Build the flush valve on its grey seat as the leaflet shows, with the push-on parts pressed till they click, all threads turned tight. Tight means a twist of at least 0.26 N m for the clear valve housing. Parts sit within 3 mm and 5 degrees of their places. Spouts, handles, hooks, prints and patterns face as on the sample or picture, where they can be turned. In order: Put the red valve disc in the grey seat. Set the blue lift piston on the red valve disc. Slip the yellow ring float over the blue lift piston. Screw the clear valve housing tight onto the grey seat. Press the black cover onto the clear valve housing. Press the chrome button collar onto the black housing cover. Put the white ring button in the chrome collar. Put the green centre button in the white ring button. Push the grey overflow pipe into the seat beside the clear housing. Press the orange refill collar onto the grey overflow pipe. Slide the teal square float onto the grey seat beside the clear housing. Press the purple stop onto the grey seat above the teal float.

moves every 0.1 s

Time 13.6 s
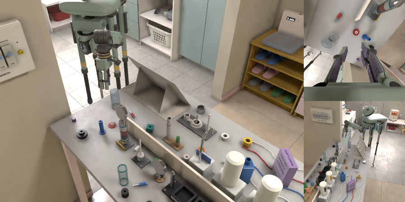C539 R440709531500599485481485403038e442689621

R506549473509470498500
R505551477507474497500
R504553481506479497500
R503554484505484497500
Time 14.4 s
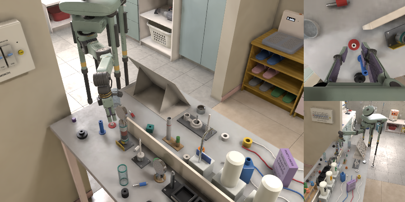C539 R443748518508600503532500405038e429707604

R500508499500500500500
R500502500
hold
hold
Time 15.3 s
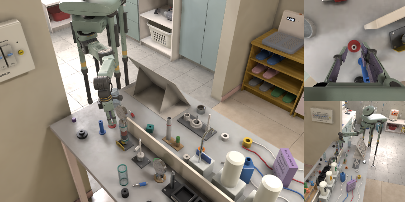C539 R443755518508600503532500405038e432710605

R500518500
R499514500
R500510500
R501505500
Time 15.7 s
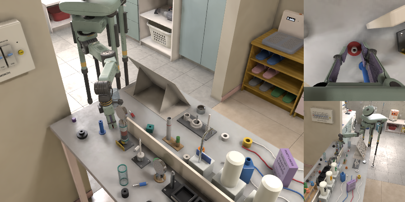C539 R443761518508600503532500405038e434713606

hold
hold
R500500500500500500490
R500499500500500500490
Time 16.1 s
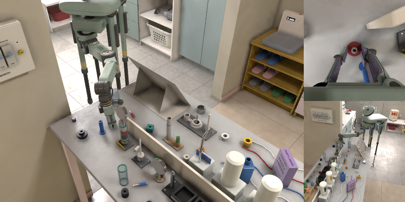C539 R443761518508600503532500405034e434713606

R500499500500500500472
hold
hold
hold
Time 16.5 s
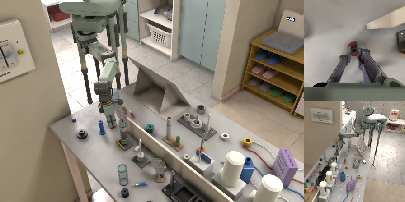C539 R443761518508600503532500405015e434713606

hold
hold
R500492500
R500483500
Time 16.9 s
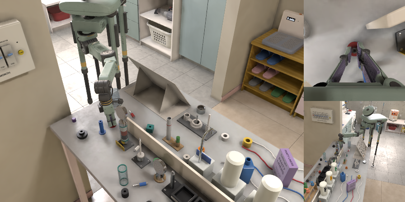C539 R443759518508600503532500405014e434712606

R499470500500502500500
R498459501499505500500
R496452502498508500500
R495450504498511499500
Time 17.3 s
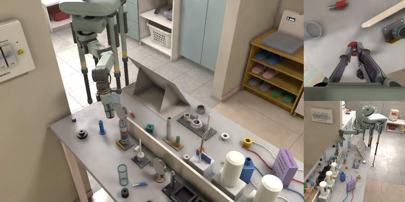C539 R442743519508600501525499403014e430704606

R493452504498516499500
R492451505497520499500
R491451506496523498500
R490451507495526498500
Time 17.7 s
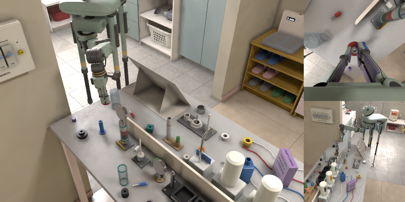C539 R438719521510599492492493401014e429693609

R488453507495529497500
R487453508494533495500
R486455509494535493500
R485454509494538492500
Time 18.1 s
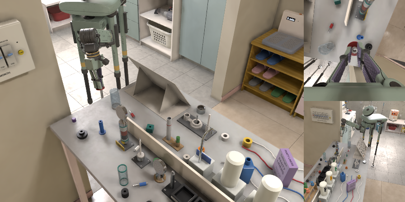C539 R432698525510597478443487419014e431684617

R485457509494538490500
R485461510493538488500
R485467509494535488500
R488475508495529490500
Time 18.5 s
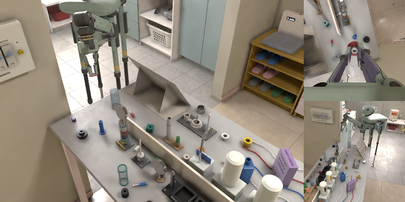C539 R426682529510592463408495461014e434676625

R491484505497521492500e506499507
R496493503498512495500
R498498501499506498500
hold
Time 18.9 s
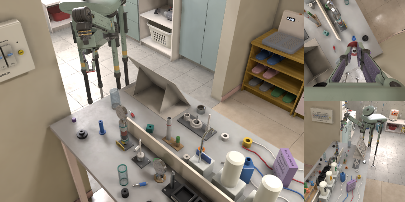C539 R424679531510591459403500477014e437676627

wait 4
R500501500
hold
hold
hold
B500501500
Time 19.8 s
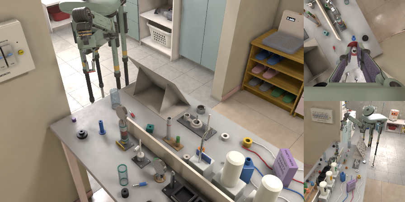C539 R424679531510591459403500477014e437676627

B499503500
B498506500
R501500500 B497509500
B497513500
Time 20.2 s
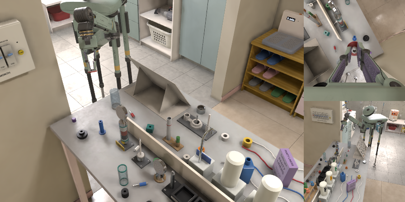C539 R426679531510591459403500477014e440676627

B497516500
B496519500
B494521500
B494524501
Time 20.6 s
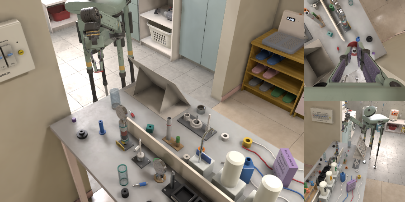C539 R434679531510591459403500477014e448676628

B493527501
B493529500
B492532500
B492534500
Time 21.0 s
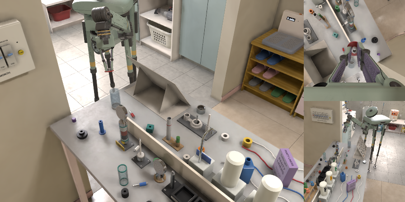C539 R448679532510591459403500477014e461676628

B491537500
B491538500
B490539500
B490540500
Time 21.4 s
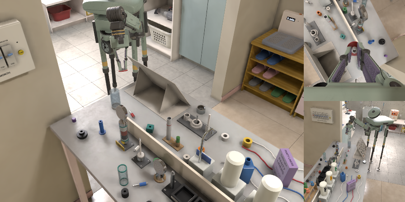C539 R463679532510591459403500477014e478676629

B490541500
B490544500
B489544501
B489545501
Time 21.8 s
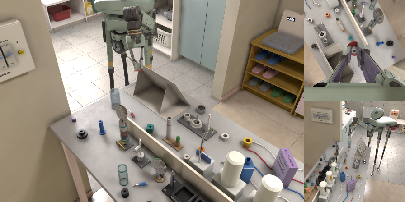C539 R482679533510591459403500477014e498676630

B489544500
B489544500
B489544500
B489544500
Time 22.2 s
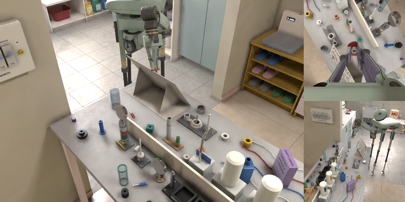C539 R506679534510591459403500477014e518676630

B489544500
B490544500
B490542501
B490540501
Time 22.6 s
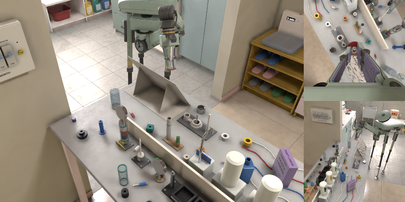C539 R523679534510591459403500476014e538676631

B490538500
B491538500
B492536500
B492533500
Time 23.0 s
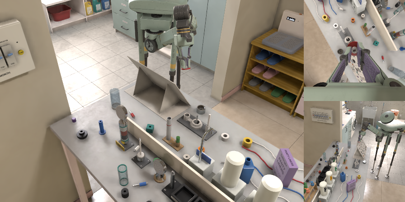C539 R543679535510591459403500476014e555676632

B492530500
B493529500
B494526500
B494523500
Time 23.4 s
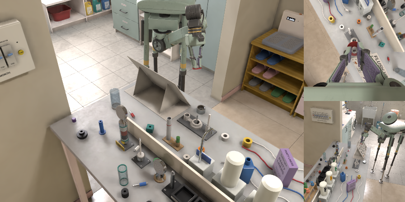C539 R556679536510591459403500476014e568676632

B495520500
B496518500
B497514500
B497512500
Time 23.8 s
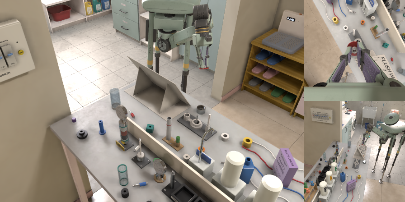C539 R563679536510591459403500476014e576676633

B498508500
B498505500
hold
hold
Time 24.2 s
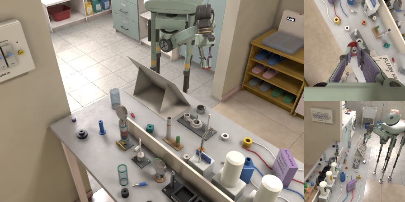C539 R566679536510591459403500476014e579676633

hold
hold
hold
R498506495502500501500
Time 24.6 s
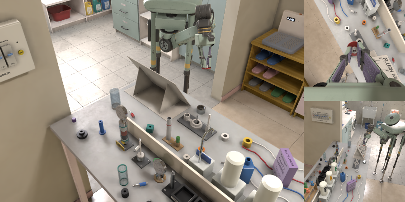C539 R566679536510591459403500476014e579676633

R496515489505501501500
R494529482509501501500
R493541477511501502500
R492547476511501503500
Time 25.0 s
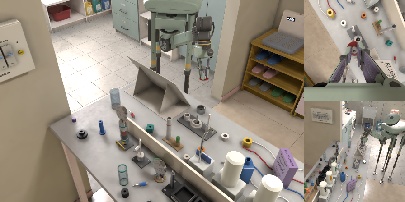C539 R563694528506596472402500478014e571681623

R492550478510502502500
R493550480509502502500
R494551482508501502500
R495551485507501501500
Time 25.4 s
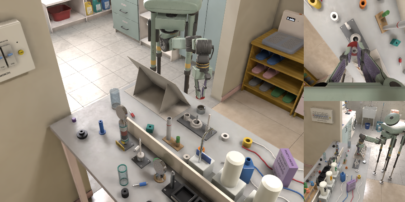C539 R561713521503599485402500480014e561691612

R496552487506501501500
R497546491504500501500
R498540495
R499528498
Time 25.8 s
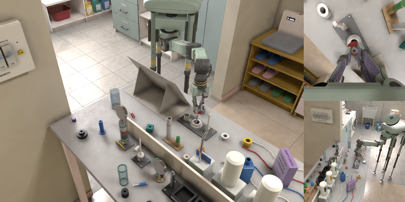C539 R559736516502600491402500481014e561701608

R500518500
R500507500
R500502500
hold
hold
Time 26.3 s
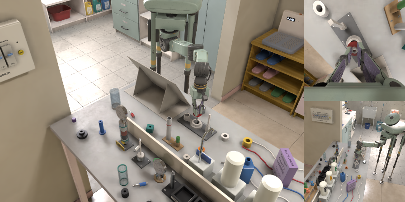C539 R559739516502600491402500481014e564703608

hold
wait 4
R500501499503500500500
R500503499505500499500
R500505499505500499500
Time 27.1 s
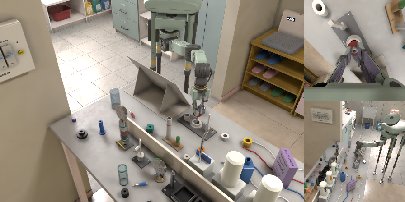C539 R559739516501600494402500481014e558703606

R501507501505500499500
R500508501
R499508500
hold
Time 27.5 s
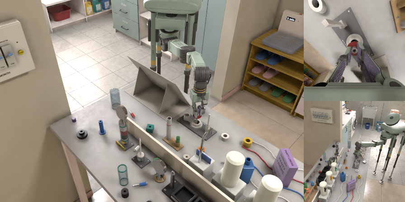C539 R559742516503600499402503481014e552705604

hold
R500500500
hold
R500502500
R500508500
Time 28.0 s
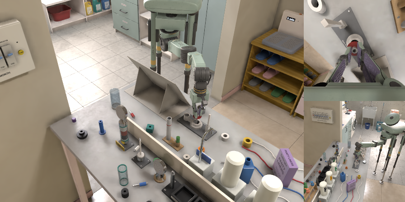C539 R559743516503600499402503481014e553705604

R500516500
R501521500
R500521500
R500516501
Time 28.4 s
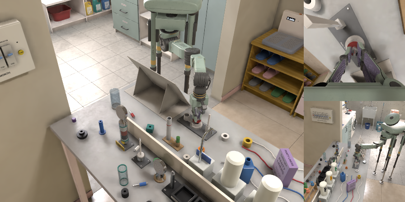C539 R559750516503600499402503481014e560709605

R500510500
R500504500
hold
hold
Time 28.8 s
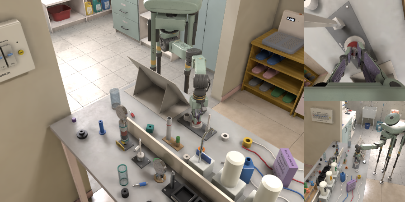C539 R559753516502600499402502481014e561710605

R500501500501500500512
R500500500
hold
R500499500
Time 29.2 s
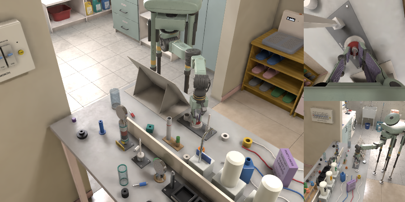C539 R559753516502600500402502481025e560710605

hold
hold
hold
hold
R500491500
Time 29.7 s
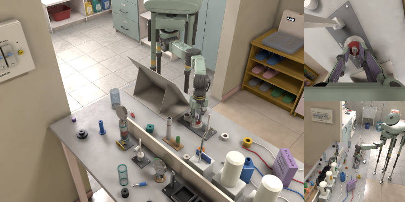C539 R559753516502600500402502481027e560710605

R500481500
R500469500499500500500
R500461500498500499515
R500452500494500498500
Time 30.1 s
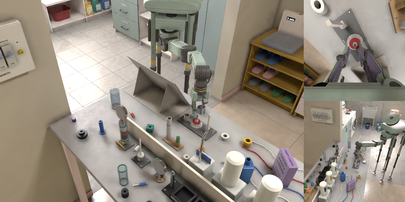C539 R559741516503600498402502481027e553704604

R500447499489500498500
R501448499485500498500
R500451499483501497500
R500454498482501497500
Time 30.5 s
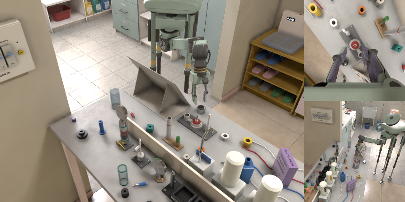C539 R559718516507597478402502481042e565693613

R500458499481500497500
R500464499482500497500e528492522
R500467499482501497500e525501516
R500472498484500498500e521507512
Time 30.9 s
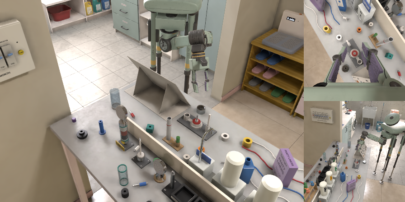C539 R559701515511587451402501481042e577689622

R501476498485500498500e518508509
R500485499489500498500e514506507
R500494499493500499500
R500498499
